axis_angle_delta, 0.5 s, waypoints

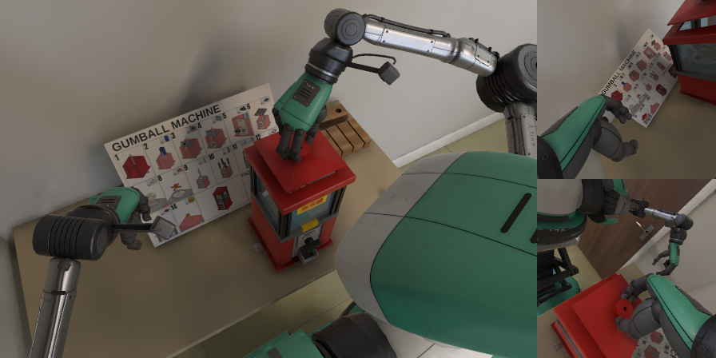R 411 -27 366, 0 1 -100, -34 94 1, 31, tips 15 24 124, 24 68 125, 6 70 125, -10 43 56, -22 42 51. L 430 298 315, 1 0 -100, -90 43 -1, 39, tips 14 -20 124, 24 -74 126, 7 -74 126, -10 -40 66, -21 -39 59. Base. Camera 58 255 925, 48 -29 -83, -50 -86 1

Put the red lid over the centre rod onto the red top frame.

right position: -0.1 0.1 -1.6; rotation: 0.03 -0.14 -0.99 0.9; gripper: 1.6; thumb: 0.1 2.9 -1.0; index: -0.2 -1.4 -0.4; middle: 0.0 -1.6 -0.6; ring: 0.0 -0.1 0.0; little: 0.1 0.0 0.0
left position: 0.0 0.0 0.1; gripper: 3.8; thumb: 0.0 0.0 0.0; index: 0.0 -0.1 0.0; middle: 0.0 0.0 0.0; ring: 0.0 0.0 0.0; little: 0.0 0.0 0.0
